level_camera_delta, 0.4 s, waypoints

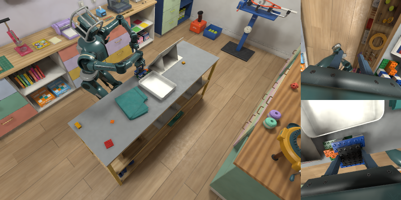R -99 1225 1334, 0 100 1, -68 1 -73, 63. L -172 1206 1603, -1 100 -1, 73 0 -68, 48. Base. Camera 2114, 1 80 60, 100 -1 0

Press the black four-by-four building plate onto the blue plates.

R500503500500500500491 L500500500
